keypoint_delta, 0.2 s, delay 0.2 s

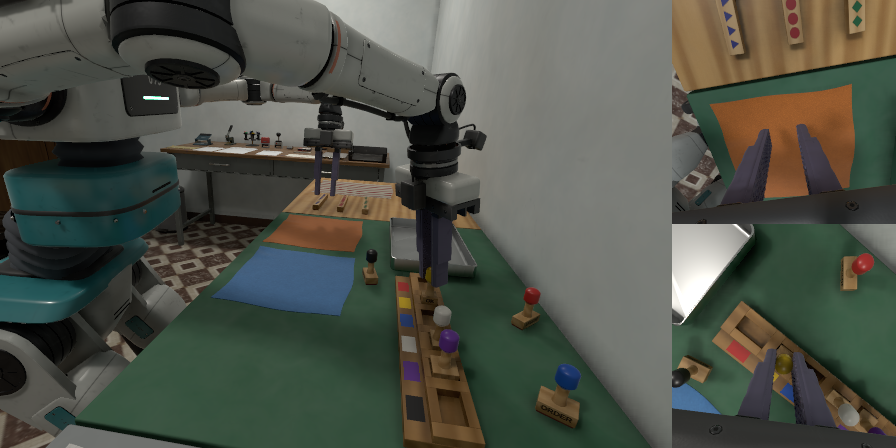R 165 243 471, 16 99 6, 39 0 -92, 19. L -20 227 904, -3 98 -19, 99 0 -16, 32. Base. Camera 1094, 2 34 94, 100 -5 0

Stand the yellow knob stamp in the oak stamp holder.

R500507499493500518508500483 L500500500 B500500500
